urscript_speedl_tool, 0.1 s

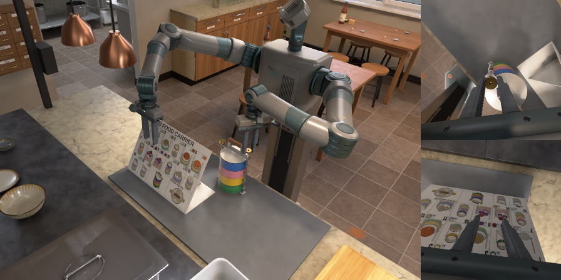R -225 852 1166, 0 100 0, -73 0 68, 49. L 196 834 1086, 0 100 0, -96 0 -29, 28. Base. Camera 1102, 3 59 81, 100 -4 0

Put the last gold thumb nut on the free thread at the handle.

speedl(in_tool([0.000, 0.000, 0.000, 0.00, 0.00, 0.00]), a=5) # right
rq_move(158) # right
speedl(in_tool([0.000, 0.000, 0.000, 0.00, 0.00, 0.00]), a=5) # left
rq_move(219) # left
set_base([0.000, 0.000, 0.00])
